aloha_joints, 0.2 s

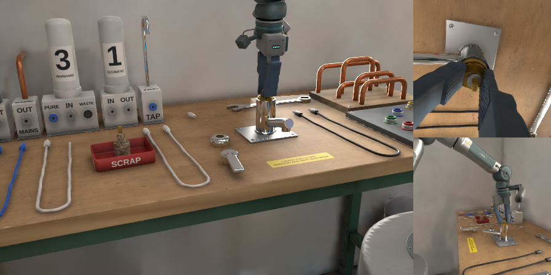R joints -18 18 101 -3 54 111, 546 158 114, 13 -1 -99, 99 -2 13, 23. Torso joints 68. Camera -399 479 360, 92 -16 -35, -19 -98 -3
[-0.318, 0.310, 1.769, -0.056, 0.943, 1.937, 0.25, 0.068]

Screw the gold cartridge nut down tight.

[-0.337, 0.324, 1.749, -0.125, 0.985, 2.454, 0.01, 0.068]
